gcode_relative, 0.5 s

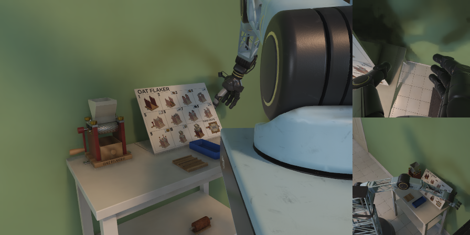R 79 -984 942, 39 -32 -86, -64 -77 -1, 104, tips 0 -65 176, 30 62 178, 0 62 178, -30 63 178. Base. Camera 216 295 1155, 9 -97 -22, -100 -9 -4

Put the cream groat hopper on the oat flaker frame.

G91 G1 X-48.8 Y43.4 Z42.5 A0.0 B0.0 C0.0 S105.2
